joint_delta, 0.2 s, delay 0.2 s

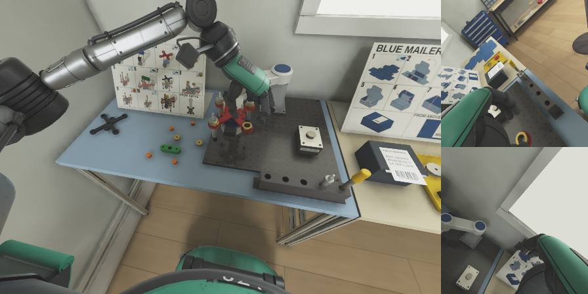R joints 117 45 -53 94 78 -114 42, 478 -213 498, 0 -1 -100, 100 0 0, 96, tips 15 -12 123, 21 106 124, 4 106 125, -13 107 122, -28 104 102. L joints 90 39 -73 101 109 -73 -38, 446 16 205, -1 -1 -100, 13 99 -1, 44, tips 15 -18 124, 24 -76 125, 6 -76 125, -10 -40 64, -21 -39 58. Torso joints 231. Base. Head 11 45. Camera 139 16 481, 59 14 -80, 19 -98 -3

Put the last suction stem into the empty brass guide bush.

R501499500499500499499500 L535405404593239637964501t500500500i500500500m500501500r500500501l500500501 B500500500
